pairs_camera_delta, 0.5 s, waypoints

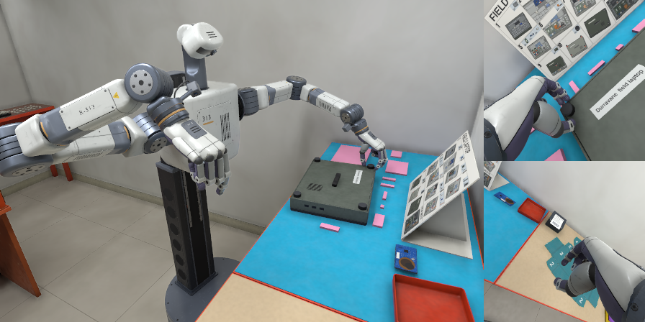R -62 49 605, 5 91 41, 86 17 -49, 15, tips 15 25 125, 15 68 125, 6 43 74, -10 41 66, -22 39 60. L 529 16 1258, 4 91 41, -79 -22 57, 36, tips 15 -21 124, 24 -72 126, 6 -72 125, -10 -40 66, -21 -39 59. Base. Camera 628, -5 -91 -41

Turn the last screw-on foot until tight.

R: position x=+0 y=+0 z=-1 grip=+1 thumb thumb_x=+0 thumb_y=+1 thumb_z=+0 index index_x=+0 index_y=+0 index_z=+0 middle middle_x=+0 middle_y=+0 middle_z=+0 ring ring_x=+0 ring_y=+0 ring_z=+0 little little_x=+0 little_y=+0 little_z=+0 | L: position x=-1 y=+1 z=+0 rotation rx=-2.5 ry=-50.0 rz=-22.7 grip=+1 thumb thumb_x=+0 thumb_y=+1 thumb_z=+0 index index_x=+0 index_y=+0 index_z=-1 middle middle_x=+0 middle_y=+0 middle_z=+0 ring ring_x=+0 ring_y=+0 ring_z=+0 little little_x=+0 little_y=+0 little_z=-1 | base forward=+0 left=+0 turn_left=+0.0
